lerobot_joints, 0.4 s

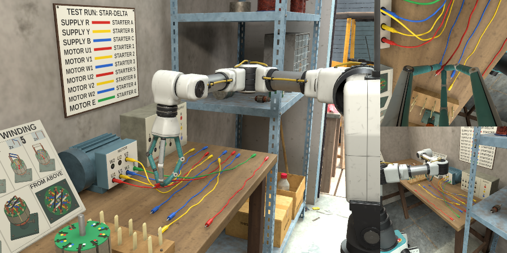R joints 94 26 -87 111 87 -88 -83, 561 17 83, 5 7 -100, -97 22 -4, 6, tips 0 -14 198, 6 4 197, -6 4 198. Torso joints 275. Base. Camera 74 900 533, 40 -88 -27, -91 -41 -1
{"j1.pos": 94.2, "j2.pos": 26.5, "j3.pos": -86.9, "j4.pos": 111.1, "j5.pos": 86.6, "j6.pos": -88.5, "j7.pos": -82.6, "grip.pos": 4, "thumb_x.pos": 0.0, "thumb_y.pos": -14.3, "thumb_z.pos": 198.5, "index_x.pos": 6.2, "index_y.pos": 3.9, "index_z.pos": 196.9, "middle_x.pos": -5.5, "middle_y.pos": 4.1, "middle_z.pos": 197.7, "t1.pos": 275.2, "forward.pos": 0.0, "left.pos": 0.0, "turn_left.pos": 0.0}

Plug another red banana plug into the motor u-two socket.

{"j1.pos": 96.8, "j2.pos": 26.4, "j3.pos": -87.0, "j4.pos": 109.1, "j5.pos": 84.3, "j6.pos": -90.3, "j7.pos": -55.8, "grip.pos": 0, "thumb_x.pos": 1.0, "thumb_y.pos": 1.8, "thumb_z.pos": 193.5, "index_x.pos": 0.2, "index_y.pos": -7.1, "index_z.pos": 192.9, "middle_x.pos": -3.5, "middle_y.pos": -5.9, "middle_z.pos": 195.8, "t1.pos": 276.1, "forward.pos": 0.0, "left.pos": 0.1, "turn_left.pos": 0.0}
